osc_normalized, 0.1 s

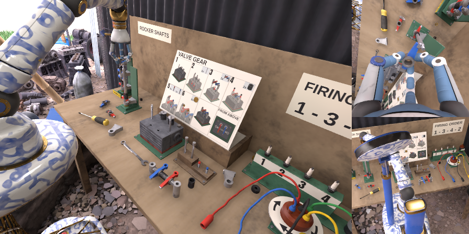R 571 249 301, -1 1 -100, 100 0 -1, 21, tips 0 -22 147, 13 8 145, -15 9 145. Base. Camera 85 -620 609, 61 58 -54, 72 -69 7

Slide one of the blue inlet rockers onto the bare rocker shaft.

[0.042, 0.049, -0.024, 0.000, 0.000, 0.000, 0.91, 0.000, 0.000, 0.000, 0.000, 0.000, 0.000, 0.000, 0.000, 0.000, 0.000, 0.000, 0.000]
